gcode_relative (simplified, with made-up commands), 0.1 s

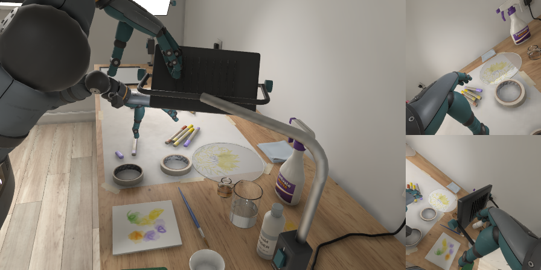R 377 65 1108, 0 0 -100, 100 0 0, 96, tips 15 -12 123, 21 106 124, 4 106 125, -13 107 122, -28 104 102. L 448 315 848, 31 4 -95, -94 -16 -31, 96, tips 15 19 119, 21 -112 121, 4 -112 122, -13 -113 118, -28 -110 98. Camera 298 -516 1292, 30 82 -48, 95 -30 8

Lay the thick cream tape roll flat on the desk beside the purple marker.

T1 G91 G1 X0.0 Y0.1 Z0.0
T2 G91 G1 X6.6 Y-8.9 Z-5.4 A-0.2 B2.4 C0.7 S96.0
